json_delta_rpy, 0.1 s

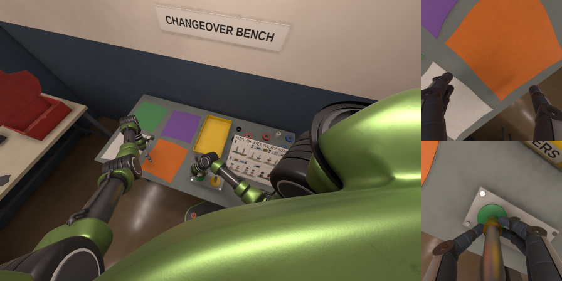R 339 -43 61, 0 0 -100, -10 -99 0, 23, tips 0 -20 145, 12 18 146, -12 20 146. L 600 221 124, 0 0 -100, -100 0 0, 126, tips 0 75 145, 12 -74 147, -12 -74 147. Base. Head -22 62. Camera 94 -23 981, 43 -18 -88, -37 -93 0

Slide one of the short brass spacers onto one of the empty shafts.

{"right": {"position": {"x": -0.2, "y": 0.6, "z": -0.2}, "grip": 0.06, "thumb": {"thumb_x": 0.0, "thumb_y": -1.4, "thumb_z": 0.6}, "middle": {"middle_x": 0.0, "middle_y": 1.3, "middle_z": 0.4}}}
